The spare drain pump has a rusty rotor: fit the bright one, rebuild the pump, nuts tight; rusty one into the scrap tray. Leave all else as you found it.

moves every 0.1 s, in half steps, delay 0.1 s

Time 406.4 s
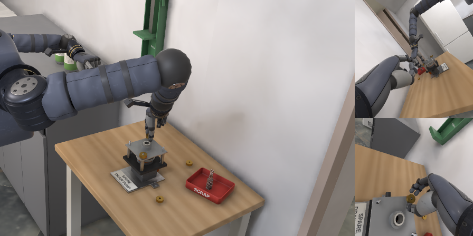C530 R500708577500600500484500599028t515525625i524568625m506568625r490540566l478539559e511613489 L440692630543577454448564557000t532422595i529391621m506460564r490462559l478463555e340665633

R501500498500464500500
R500500500500446500500
R501502498500436500500e506572499
R503500499501422498500
R499500502501406498500
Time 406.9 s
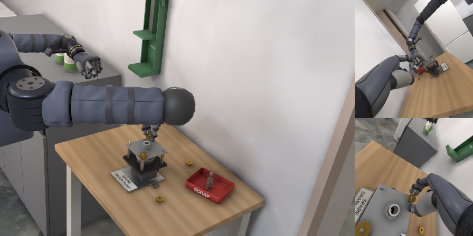C530 R500708576500600499448500585028t515525625i524568625m506568625r490540566l478539559e514629484 L440692630543577454448564557000t532422595i529391621m506460564r490462559l478463555e340666633

R497502501500398500500
R499500502500396500500e475526592
R500500500498396499500
R498500499498394499500e458506603
R498502499499394497500
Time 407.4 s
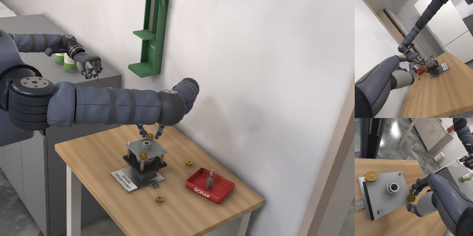C530 R500708576500600501400500509028t515525625i524568625m506568625r490540566l478539559e509640504 L441692630543577454448563557000t532422595i529391621m506460564r490462559l478463555e340665633

R500498500499394497500e451494592
R501500498498394496500
R503498499499396494500
R503500499498408496500e470484540
R503498499498426496500
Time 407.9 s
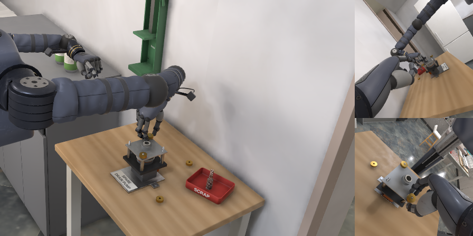C530 R500708576499600501438500422028t515525625i524568625m506568625r490540566l478539559e497639525 L440692630543577454448564557000t532422595i529391621m506460564r490462559l478463555e340665633

R503498499499438497500
R501500498498444499500e499508497
R500500500500466500500
hold
R503500499501500498500
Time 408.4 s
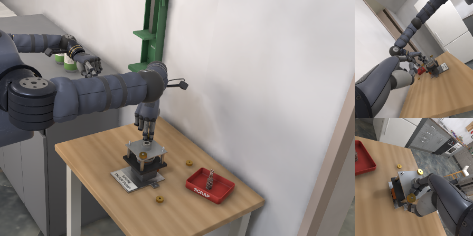C530 R500708576499600500488500401028t515525625i524568625m506568625r490540566l478539559e495638528 L440692630543577454448564557000t532422595i529391621m506460564r490462559l478463555e340666633

hold
hold
R500498500500502500500t500505500i500496500m500496500
R500498500500504500500t500506500i500495500m500495500
R500500500500510500500i500495500m501495500
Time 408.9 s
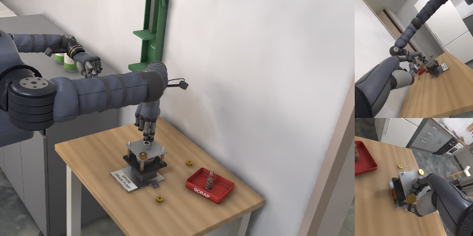C530 R500708576500600500487500401026t515526625i524567625m506567625r490540566l478539559e495638528 L440692630543577454448564557000t532422595i529391621m506460564r490462559l478463555e340666633

R498502499500520500500t500502499i500499499m500499499
R500500500500552500500t501510497i499497499m500496498r500500499l501500499
R500500500500586500500t502518494i499493497m499492496r500500497l501500497
R500500500500602500500t502514496i499494498m500493497
R500500500500604500500i499493498r500500497e530514453
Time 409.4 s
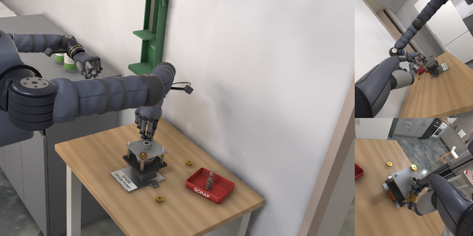C530 R500708576500600500442500419018t515531624i524564625m506564625r490540564l479539557e497643524 L440692630543577454448564557000t532422595i529391621m506460564r490462559l478463555e340666633

R499500497502604501500t502513496i498492498m500493498r500500497l500500498
R498498499502604501500t502515496l500500498e547508418
R500500500500604500500t502517494i498491497m500492497r500500497l500501498
R500500500500606500500t502519494i498490497m500492497r500500497l501501498e540504399
R500498500502606501500l500501498
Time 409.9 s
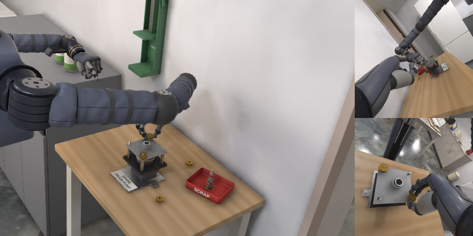C530 R500708576501600500400501504017t515532624i524563625m506563625r490540560l479540554e509645502 L441692630543577454448564557000t532422595i529391621m506460564r490462559l478463555e340665633

R500498500502604501500r500501498l500501498e528492400
R499500502502604501500
R501498503502602501500e515458425
R501498503502586501500r499501499l500501499
R501498503500566500500
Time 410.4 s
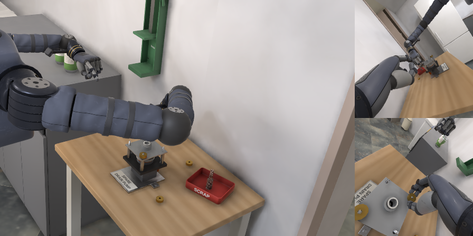C530 R500708576500600499446501584017t515532624i524564625m506563625r490541557l479541552e514638481 L440692630543577454448564557000t532422595i529391621m506460564r490462559l478463555e340665633

R501498503500558500500e503454492
R501500503502556501500r500501499e502462494
R499498502502556501500e501490491
R499498502500556500500
R501500503500556500500
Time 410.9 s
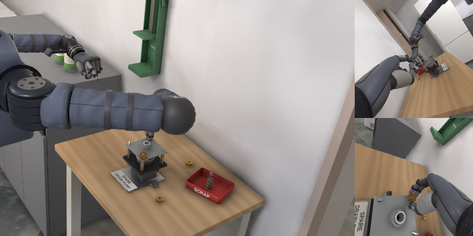C530 R500708576500600500492500600017t515531624i524563625m506563625r490542556l478542551e514631478 L440692630543577454448564557000t532422595i529391621m506460564r490462559l478463555e340666633

R501500503500564500500
R501498503500578500500
R501500503500590500500
R502500504500600500500e492526560
R502498504498604499500
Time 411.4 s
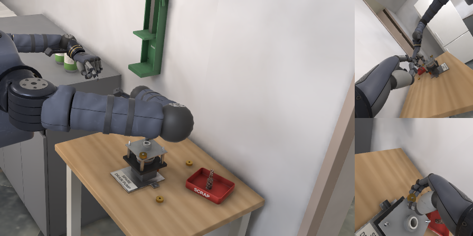C530 R500708576499600500563500577017t515531624i523563625m506563625r490542556l478542551e514640486 L440692630543577454448563557000t532422595i529391621m506460564r490462559l478463555e340666633

R503498502498606499500
R503500502498606499500e474526591
R502500501498606499500t504520493i499491497
R502500501497606501500e465510585
R502500501497606501500e465474585
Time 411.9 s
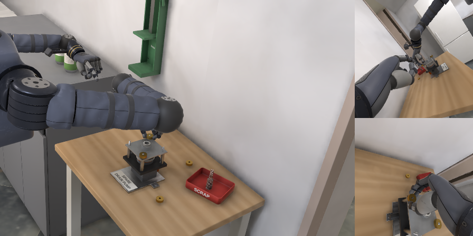C530 R500708576500600501600500500017t514531624i524562625m506563625r490542556l478542551e508646504 L440692630543577454448564557000t532422595i529391621m506460564r490462559l478463555e340666633

R503500499497606501500e465464578
R503498499497608501500e465470568
R501498498497594501500e469474556
R501498498499554502500
hold
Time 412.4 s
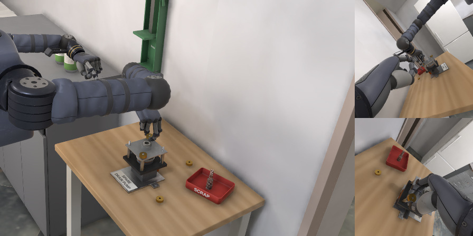C530 R500708576501600500558500418017t514531624i524562625m506563625r490542556l478542551e499639522 L440692630543577453448564557000t532422595i529391621m506460564r490462559l478463555e340666633

R501498498
hold
R501498498498498499500t503513496i499494498m500494498
R501500498500488500500t501503499i500499499m500499499
R501500498500468500500t500499500i500501500m500501500e507486493
